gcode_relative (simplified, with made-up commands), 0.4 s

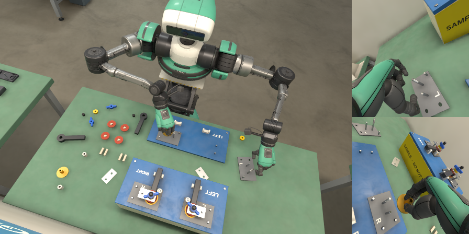R 465 31 133, 1 -1 -100, 78 63 0, 4, tips 16 37 124, 24 57 125, 6 55 125, -10 43 56, -22 41 51. L 492 473 83, 1 -1 -100, -96 -26 -1, 32, tips 16 -15 108, 16 -79 108, 6 -44 74, -10 -41 66, -22 -39 59. Base. Camera 912 128 990, -52 -8 -85, -27 96 8

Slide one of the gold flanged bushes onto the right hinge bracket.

T1 G91 G1 X-22.3 Y25.8 Z-16.1 A0.0 B-0.2 C4.5 S0.0
T2 G91 G1 X0.0 Y0.0 Z0.0 A0.0 B0.0 C0.0 S31.6
